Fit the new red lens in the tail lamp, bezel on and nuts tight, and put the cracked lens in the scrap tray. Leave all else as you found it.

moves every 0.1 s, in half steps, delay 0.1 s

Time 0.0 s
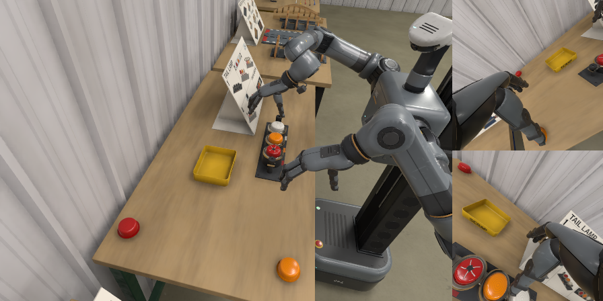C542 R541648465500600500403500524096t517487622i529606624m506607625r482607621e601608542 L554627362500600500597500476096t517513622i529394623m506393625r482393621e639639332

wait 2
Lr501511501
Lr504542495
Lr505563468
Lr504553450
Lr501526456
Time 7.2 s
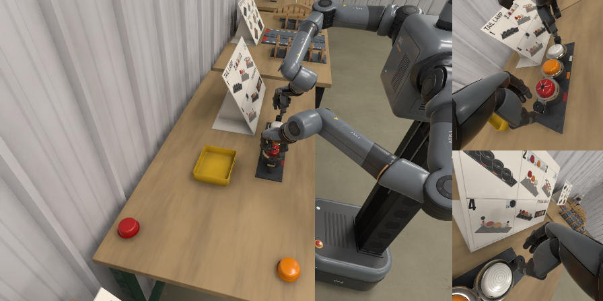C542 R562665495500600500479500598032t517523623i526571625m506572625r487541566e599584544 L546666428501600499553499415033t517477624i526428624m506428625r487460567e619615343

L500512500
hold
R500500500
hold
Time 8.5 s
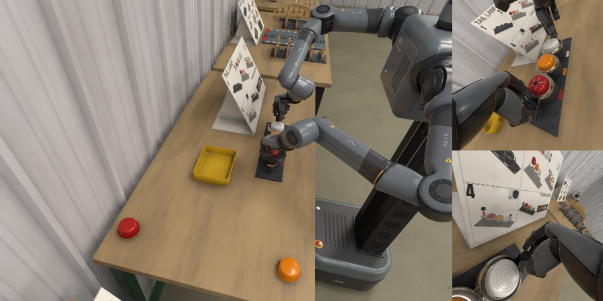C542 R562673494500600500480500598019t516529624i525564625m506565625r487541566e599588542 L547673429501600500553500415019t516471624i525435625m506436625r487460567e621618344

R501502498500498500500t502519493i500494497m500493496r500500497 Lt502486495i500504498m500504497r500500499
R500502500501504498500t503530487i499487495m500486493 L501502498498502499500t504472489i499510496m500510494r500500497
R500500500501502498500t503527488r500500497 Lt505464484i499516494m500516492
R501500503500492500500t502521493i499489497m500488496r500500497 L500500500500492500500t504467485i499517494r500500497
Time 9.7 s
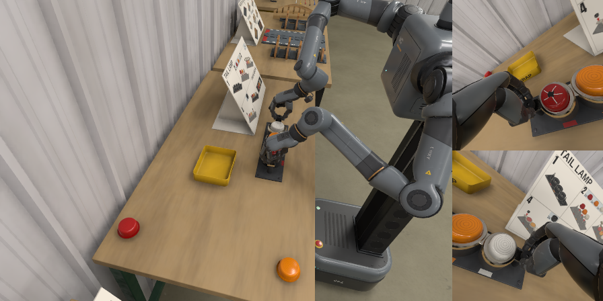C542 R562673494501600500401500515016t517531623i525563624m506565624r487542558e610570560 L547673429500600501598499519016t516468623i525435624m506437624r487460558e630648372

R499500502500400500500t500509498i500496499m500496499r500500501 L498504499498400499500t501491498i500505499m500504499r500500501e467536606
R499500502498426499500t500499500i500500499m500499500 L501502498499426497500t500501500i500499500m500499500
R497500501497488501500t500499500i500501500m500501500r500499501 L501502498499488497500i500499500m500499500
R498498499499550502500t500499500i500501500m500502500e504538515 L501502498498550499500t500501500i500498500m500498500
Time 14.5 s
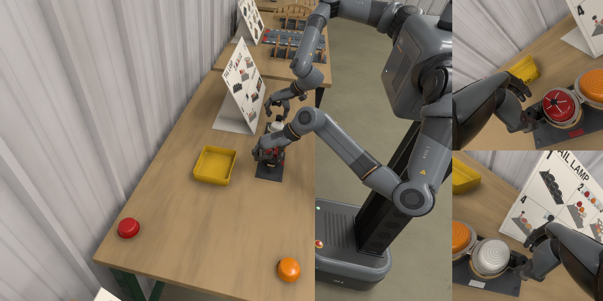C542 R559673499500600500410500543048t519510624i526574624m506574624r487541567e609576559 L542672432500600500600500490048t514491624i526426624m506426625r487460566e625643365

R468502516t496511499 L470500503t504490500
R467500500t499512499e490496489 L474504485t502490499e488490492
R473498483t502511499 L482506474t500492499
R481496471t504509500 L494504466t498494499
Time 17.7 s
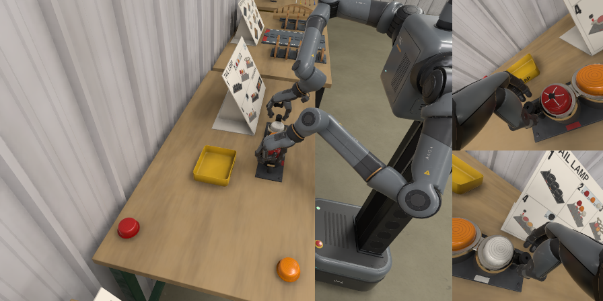C542 R561673495500600500410500543039t517519624i526574624m506574624r487541567e606576556 L545673430500600500600500490038t517481624i526426624m506426625r487460566e630641361

hold
R491500514 L488496512
R484500528 L476492522
R481500531 L472494522
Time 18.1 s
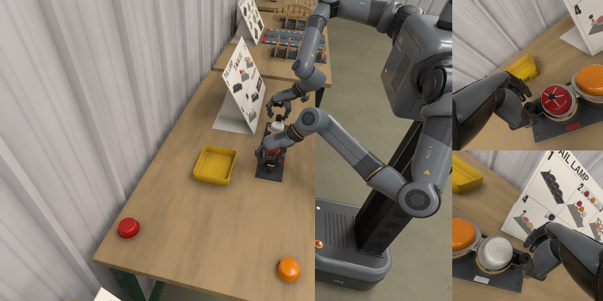C542 R560673497500600500410500543042t518516624i526574624m506574624r487541567e608576558 L544672431500600500600500490041t516484624i526426624m506426625r487460566e627642363

R478500527t499506499 L472496518t501494499
R472502518t499510499 L471498506t501491499
R468500507t501513499 L469500494t500490499
R471500491t503514499 L474504481t499491499
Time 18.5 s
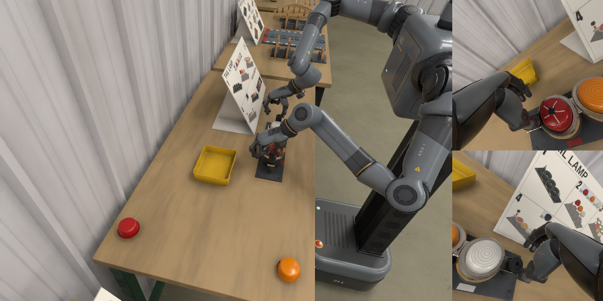C542 R556673502500600500410500543045t513513623i526574624m506574624r487541567e609575559 L539672434500600500600500490041t519484624i526426624m506426625r487460566e622642366

R475500479t505511499 L484506473t497494499
R487498472t505504500 L498506468
R497494470 L508504469t496501500
R508494473t502496501 L516502475t496505500
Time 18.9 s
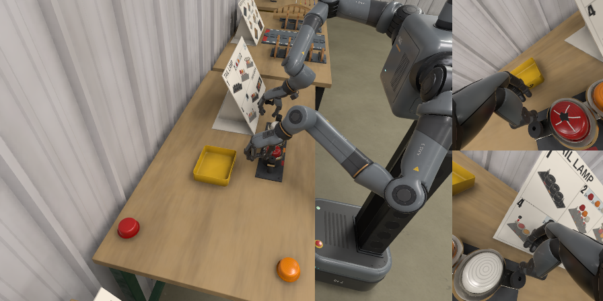C542 R552673499500600500410500543031t517527622i526574624m506574624r487541567e606576556 L535672430500600500600500491030t519473622i526426624m506426625r487460566e623641364

R516498481500500500500t501495501 L523502484t496508501
R522498491t499495501 L526504497t497511501
R527500499t498494501 L528504507t499513502
R526502510t497494500 L525502516t501513502
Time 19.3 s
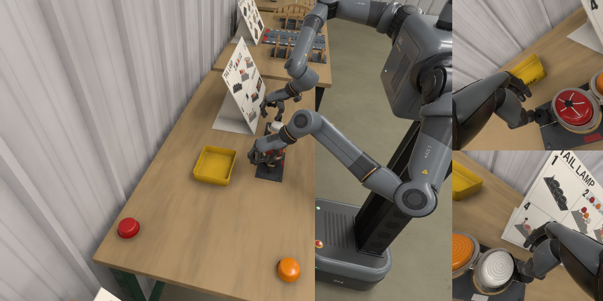C542 R555672494500600500410500543034t520524623i526574624m506574624r487541567e605576555 L539672426500600500600500491031t513474622i526426624m506426625r487460566e628641361

R524504520t496493500 L518500526t504510502
R517506530t494493500 L511496534t506507501
R507506537t492496500 L499494535500500500500t507501501
R493504534t493501500 L485498526t505497500
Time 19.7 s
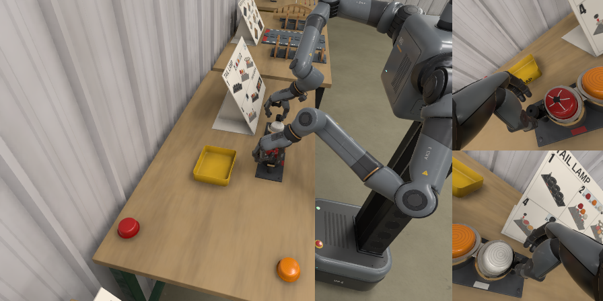C542 R559672497500600500410500543044t519513624i526574624m506574624r487541567e608576558 L543672431500600500600500490046t515488624i526426624m506426625r487460566e626642364

R481502526t495505500 L477500516t503495500
R474502512t498507500 L473502501t500494500
R474500499t501508500 L477502489t498495500
R477498489t503507500 L483502481
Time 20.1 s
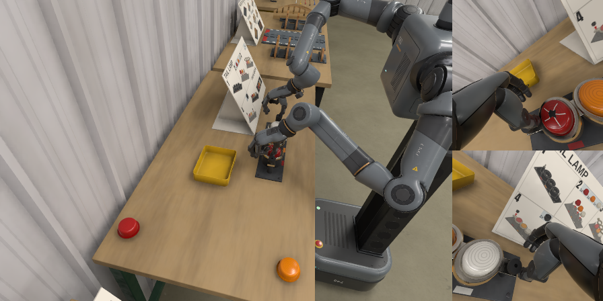C542 R555673502500600500410500543043t511515624i526574624m506574624r487541567e609575559 L538672434500600500599500490040t520483624i526426624m506426625r487460566e622643366

R478498481t506507500 L489506473t496498499e503490484
R485496471t507506500 L498506468e510488478
R496496467t508502500 L506506468t496503500
R508496469t507498500 L518504475500500500500t496507500
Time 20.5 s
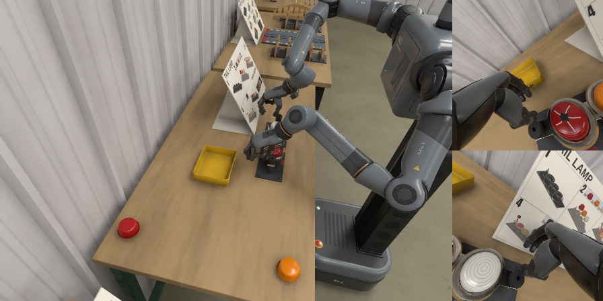C542 R551672499500600500410500543032t514526623i526574624m506574624r487541567e606576556 L535672430500600500600500490032t518474623i526426624m506426625r487460566e623641363

R518496475t505496500 L527502486t499502501i500502500m500503500
R525498490t501495500 L529502500t501499501i499508500m500508500
R525500503t498496500 L530500512i499511500m500511500
R523502513 L537498520500504500500t503496500i500505500m500505500
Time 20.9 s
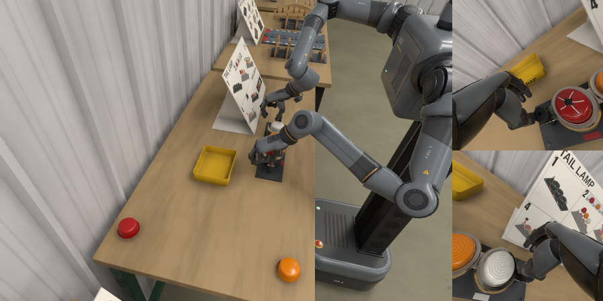C542 R555672493500600500410500543035t520522623i526574624m506574624r487541567e605576554 L540672426500600500600500491028t513475623i526430625m506431625r487460566e628641361

R521506521t496497501 L544496523500508500500t504496500i500505500m500505500
R517506530t494497501 L531494519500502500500t505497500m500502500
R507506537t492499500 L512496512500494500500t503496499m500502499
R493506534t492503500 L503500508500490500500t502494498i500505498m500503498r500500498
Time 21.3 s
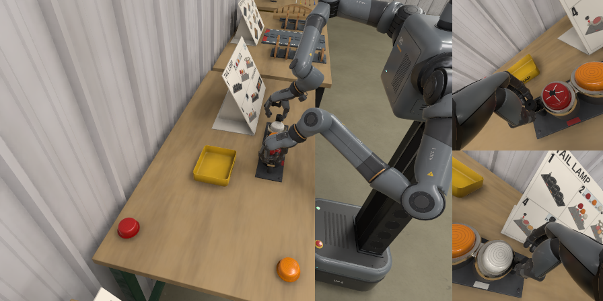C542 R559672497500600500410500543044t520514624i526574624m506574624r487541567e608575558 L547671429500600500599500489021t516473623i525434625m506436625r487460566e631641361

R480502524t496507499 L501502503500482500500t501491498i500506498m500505498r500500497
R476500509t500507500 L501500498501454498500t501490498m500507498
R476498500t502505500 L502498501501428498500t501489498m500507498r500500497e483538569
R478500490t504504500 L501494503500422500500t502491498m500508497r500500497
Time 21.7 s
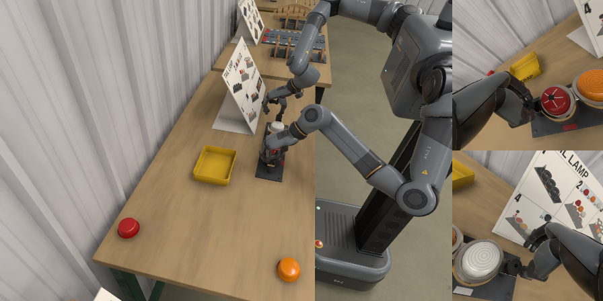C542 R555673501500600500410500543038t512519623i526574624m506574624r487541567e609575559 L547671430500600501599499515018t515471623i525437624m506435625r487460563e629647370

R481500484t504501500 L502490501498428499500m500509496
R489498477t504499500 L504490500498452499500r500500497
R498494472t503497500 L505492498497476501500m500512495
R510494474t502496500 Lt503491498i500504499m500513495r500499497
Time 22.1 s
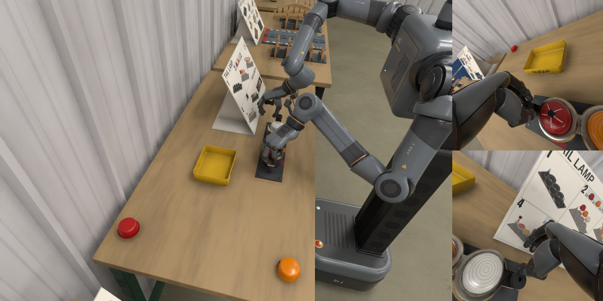C542 R551673498500600500410501543034t516523623i526574624m506574624r487541567e606576555 L546670431500600500584500555017t517470623i525438624m506434625r487460560e626651382

R518496480t501502500i500498500m500498500 L504496500500498500500t500492498i500503499m500511496
R524500491t499507500i499493500m500492500 Lt499491497i500504499
R529500500500502500500t498509500i499489500m500489500 L504500502t498490497r500499499
R541498502500504500500t498500500i500500501m500499500
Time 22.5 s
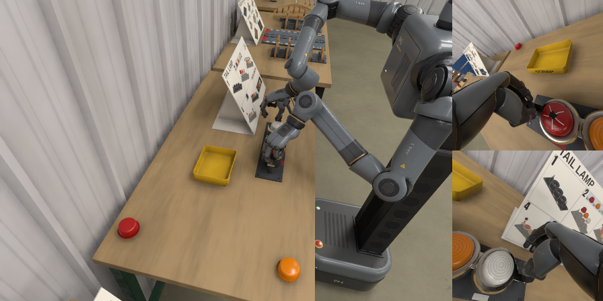C542 R555672494500600500410500543026t519527623i526570624m506570624r487541567e605576554 L546670430500600500582500557017t518470623i525438624m506435625r487459558e626651382

R549500503500506500500t498503499i500498499m500499499r500500498 Lm500511496r500499499
R536500508501502498500t497507498i500496498m500496498r500500497
R513500506500494500500t499513497i499493498m500493498 L504500502
R501500503500490500500t500508499i500496500m500494499r500500497
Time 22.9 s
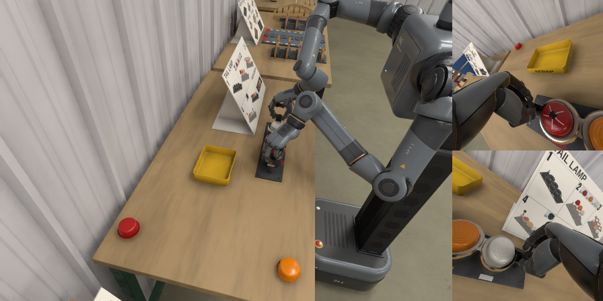C542 R562672494500600499410500544018t518531623i525565623m506567624r487541565e606576556 L546670430500600500582500557017t517470623i525438624m506435625r487458557e626651382

R502500501500482500500t499509498r500500497
R501500503500454500500m500494498
R501498503500428500500t500510497i500496499m500492498r500500497
R503496504500422500500e533460529 Lt498491498m500512495r500499500
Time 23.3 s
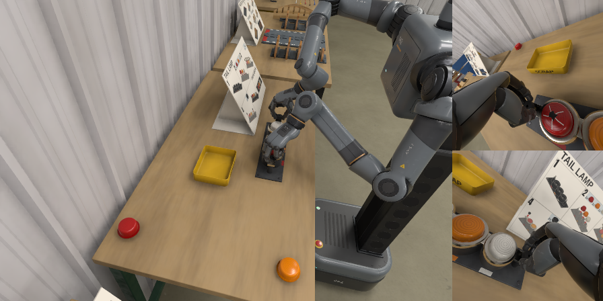C542 R562672494500600500402500520017t518531623i525564624m506567624r487541561e610572561 L546670430500600500582500557017t517470623i525438624m506435625r486458557e626651382

R502492505500428500500
R500492504499454502500t499510497r500501497 Lm500511496
R498494504499480502500
R499496502500492500500
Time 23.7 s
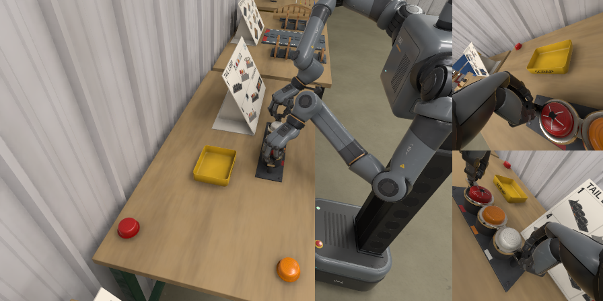C542 R563671494500600500402500478017t519532623i525563624m506566625r487541559e614566564 L546670430500600500582500557017t516470623i525438624m506435625r486457557e626651382

hold
Rt499506499i500499500m500494498r500501499 Li500502500m500512495
hold
R502500501t500505499m500495498
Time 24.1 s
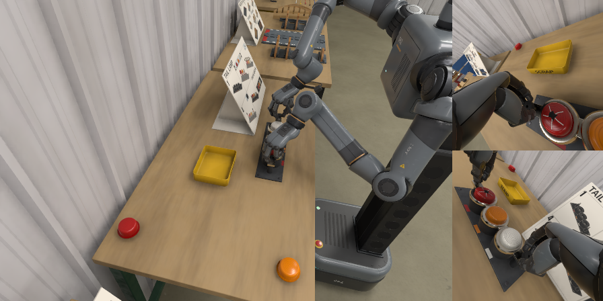C542 R563671494500600500403500475017t518531623i525563624m506566625r487542557e615565564 L546670430500600500582500557017t516470623i525438624m506435626r486457557e626651382

R502504501t500502499i500499500m500499499
R502510501500506500500t500500499i500501500m500501500r500499501
R500508500500534500500t500499500m500502500
R500504500500566500500t500499500i500502500m500502500
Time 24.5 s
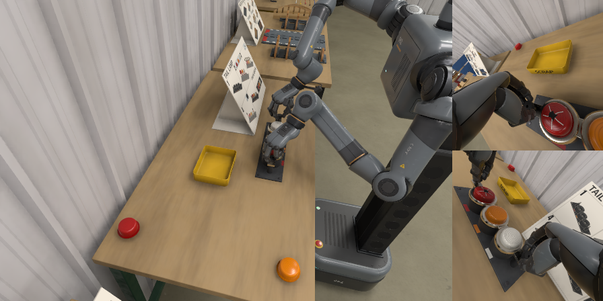C542 R563672494500600500402500480019t519530623i525564624m506567625r487542557e614568563 L546670430500600500582500557017t516470623i525438624m506435626r486457557e626651382

R500504500500584500500t500498500i500503500m500503500
R496504503500584500500t499494500i501507500m500505500r500500501
R485502517502556501500t499490500i501510500m500506500r500499505
R476502533502524501500t498492500i501507501m500504500r500498506 L504500500
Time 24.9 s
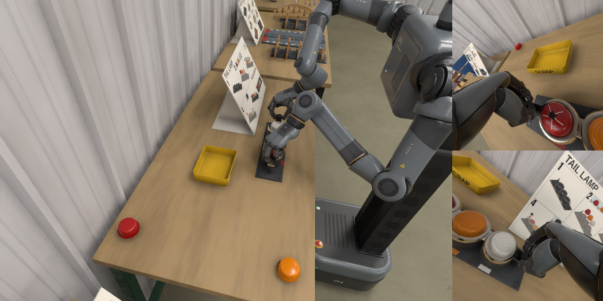C542 R562673495500600499407501537029t518525623i526569624m506571625r487542558e608576558 L546670430500600500582500557017t516470623i525438624m506435626r486457557e626651382

R475502535500508500500t498495500r500499506 Lm500513494
R477502529r500500505
R475500521t496509500
R472498509t498514500 Lm500512495
